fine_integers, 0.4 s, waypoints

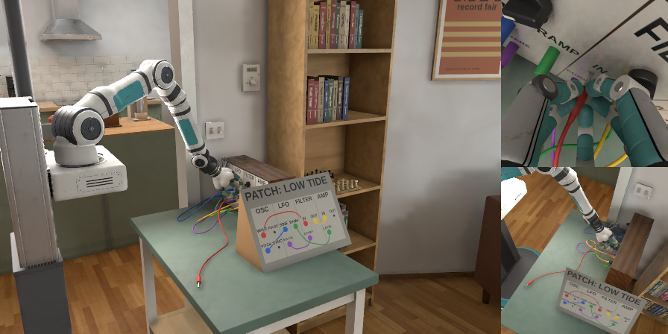R 721 238 129, 68 -3 -73, -26 -94 -21, 17, tips 0 -16 147, 15 -5 147, 9 12 147, -9 14 147, -16 -7 147. Base. Camera -113 -1311 735, 48 83 -27, 86 -50 -1
72127,23779,12928,-27882,4960,-11082,1651,0,-1631,14687,1549,-532,14670,925,1239,14672,-892,1447,14682,-1625,-654,14705,0,0,0

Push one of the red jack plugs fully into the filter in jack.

73061,23842,13213,-26232,4238,-13854,1904,0,-1585,14691,1526,-450,14650,982,1260,14702,-1604,-1841,12993,176,2348,12803,-19,-6,2
